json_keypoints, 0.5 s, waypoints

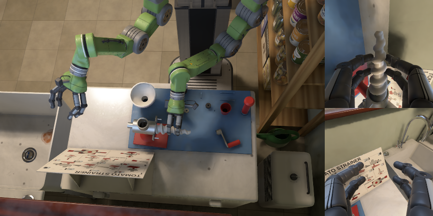R 573 -483 407, 71 -41 -58, -50 -87 0, 64, tips 18 -40 147, 18 40 146, -18 40 146, -18 -40 146. L 560 -106 135, 76 -8 -64, 64 -5 77, 22, tips 18 19 145, 18 -19 145, -18 -23 146, -18 23 145. Base. Camera 916 -2 1424, -33 -12 -94, -7 99 -10
{"right": {"points": [487.9, -434.1, 476.1, 593.9, -446.9, 407.2, 551.9, -519.4, 407.0], "thumb": [18.4, -40.1, 146.8], "index": [18.4, 39.8, 146.5], "middle": [-18.4, 39.8, 146.5], "ring": [-18.4, -39.8, 146.5]}, "left": {"points": [468.4, -96.4, 212.2, 573.2, -106.8, 151.0, 546.3, -104.7, 118.9], "thumb": [18.5, 19.0, 144.8], "index": [18.4, -18.9, 145.1], "middle": [-18.4, -23.2, 146.0], "ring": [-18.4, 23.0, 145.5]}, "base": [0.0, 0.0, 0.000]}

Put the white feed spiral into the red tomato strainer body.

{"right": {"points": [487.6, -434.0, 476.2, 593.8, -446.5, 407.4, 551.5, -519.6, 407.2], "thumb": [18.4, -39.9, 146.8], "index": [18.4, 39.5, 146.8], "middle": [-18.4, 39.5, 146.8], "ring": [-18.4, -39.5, 146.8]}, "left": {"points": [465.6, -121.3, 212.8, 565.7, -131.9, 146.1, 548.2, -130.6, 125.2], "thumb": [18.5, -4.2, 134.5], "index": [18.4, 17.7, 124.6], "middle": [-18.4, 19.7, 120.0], "ring": [-18.4, -18.0, 123.5]}, "base": [-0.2, -0.1, 0.000]}
